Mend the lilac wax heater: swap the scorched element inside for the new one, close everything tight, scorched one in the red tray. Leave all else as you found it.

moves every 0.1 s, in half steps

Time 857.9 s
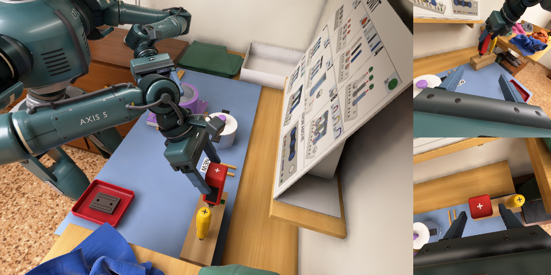C546 R512612328548587486472500404072e419568303 L481602385545536419413500451080e481595500

R524544491e515514508
R521540494e515512508
R513522496e510508505
hold
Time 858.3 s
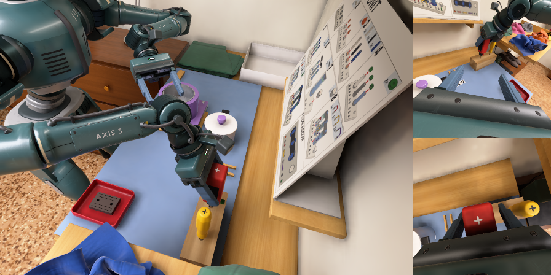C546 R517620326548587486472500404072e422570305 L481601385545536419413500451080e481595500

R500500500
R500498500502500499460
R500500500500500500460
R500500500500500500460
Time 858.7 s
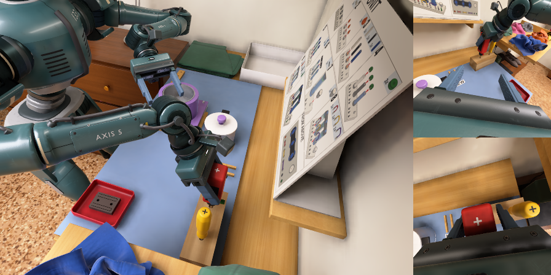C546 R517620326548587486472500404057e422571305 L481601385545536419413500451080e481595500

R501500502500500500460
R500500500500500500460
R499500498500500500490
R499494498500500500490
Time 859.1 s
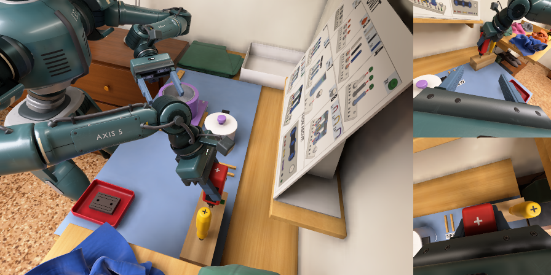C546 R517620327548587486472500404042e422571305 L481601385545536419413500451080e481595500

R499460498498500501490
R498420499
R496398501
R494404508e499456511
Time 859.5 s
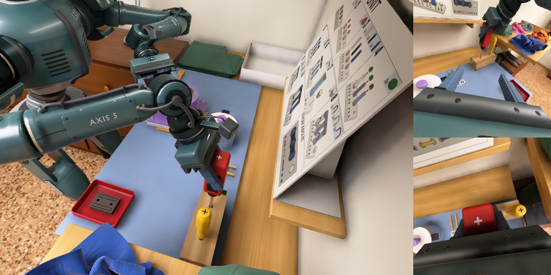C546 R517610326548587486472500404042e421566305 L481601385545536419413500451080e481595500

R484432530501486502500
R474466553500472500500
R466490564500466500500
R465494568500466500500
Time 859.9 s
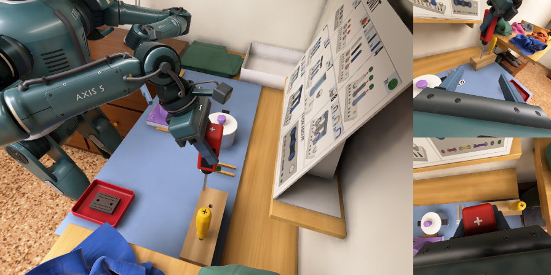C546 R512598336549587494488500401042e419562305 L481602385545536419413500451080e481595500

R464494571500466500500
R464494571500466500500
R464494571500464500500e493494498
R462494571500464500500
